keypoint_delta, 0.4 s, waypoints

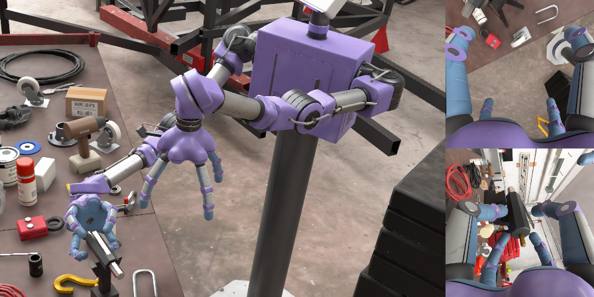R -219 984 1094, 30 -17 -94, -75 -66 -12, 67, tips 0 -45 178, 43 0 178, 0 42 178, -44 0 178. L -9 817 1121, 0 100 0, -60 0 80, 195, tips 0 110 179, 110 0 179, 0 -110 179, -110 0 179. Camera 1359, 6 52 85, 99 -11 0

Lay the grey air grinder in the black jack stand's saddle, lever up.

R497501505t500501500i500500500m500501501r500500501 L500500500
